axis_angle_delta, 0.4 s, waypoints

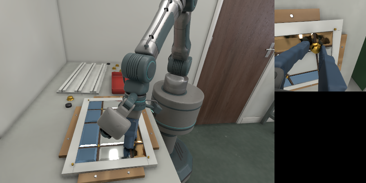R 388 483 33, 7 18 -98, 33 92 20, 33. Base. Camera 440 808 405, -17 -86 -48, -99 15 8

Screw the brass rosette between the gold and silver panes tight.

position: 0.1 -0.7 1.9; rotation: -0.14 0.66 0.74 0.5; gripper: 3.6
base: 0.0 0.0 0.0
